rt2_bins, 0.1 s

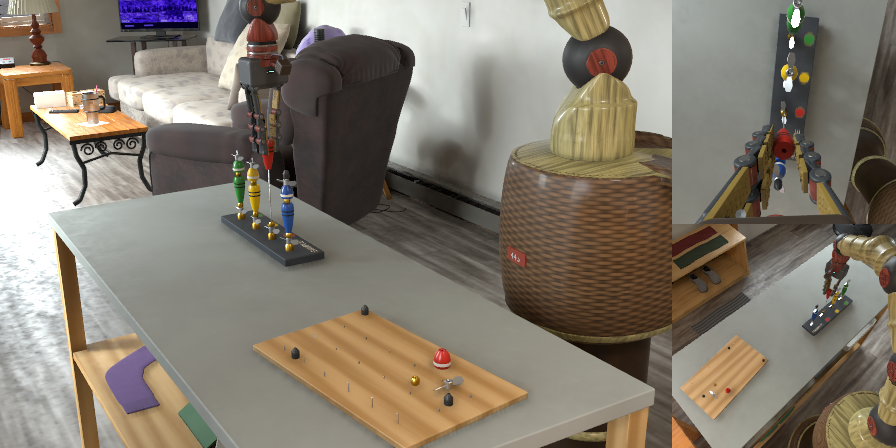R 595 -340 230, 0 0 -100, -97 -24 0, 22. Base. Camera 1148 1339 628, -37 -88 -31, -92 39 -3

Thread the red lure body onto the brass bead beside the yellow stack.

0 128 129 121 128 128 128 255 128 128 128
